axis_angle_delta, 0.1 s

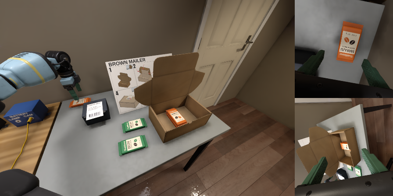R 450 -294 287, 57 41 -71, -59 -40 -70, 80. L 594 552 87, 0 0 -100, 84 55 0, 87. Base. Camera 226 21 447, 75 19 -63, 24 -97 0

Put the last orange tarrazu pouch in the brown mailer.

right position: 0.0 0.0 0.0
left position: 0.6 0.9 -0.4; rotation: 0.31 0.01 0.95 1.6
base: 0.0 0.0 0.0
